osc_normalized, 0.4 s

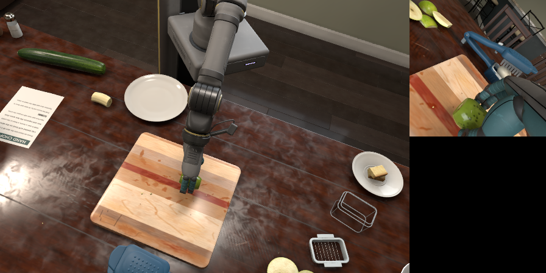R 564 -276 73, 0 0 -100, 79 -61 0, 33, tips 13 15 104, 18 60 105, 4 60 105. Camera 882 -457 780, -50 31 -81, 39 91 11

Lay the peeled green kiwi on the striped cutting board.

[0.000, 0.000, -0.051, 0.000, 0.000, 0.000, 0.55, 0.000, 0.000, 0.000, 0.000, 0.000, 0.000, 0.000, 0.000, 0.000]
